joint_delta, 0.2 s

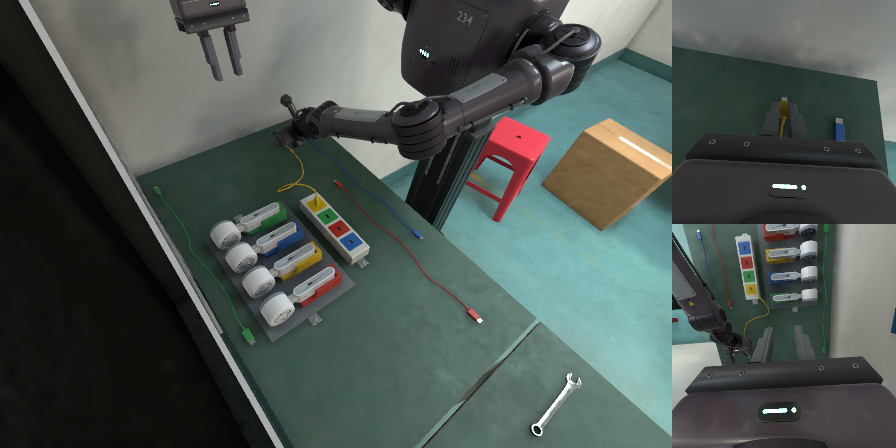R joints 133 13 -132 62 -75 60 44, 595 -135 402, 0 22 -97, 100 0 0, 29. L joints 71 -12 -114 69 -17 -7 80, 387 -328 37, 8 -74 -67, -99 -10 -1, 12. Torso joints 749. Base. Camera 826 454 734, -42 -45 -79, -79 61 7

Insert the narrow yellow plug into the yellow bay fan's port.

R500501501502500498501500 L584513505570478500478488 B500500500
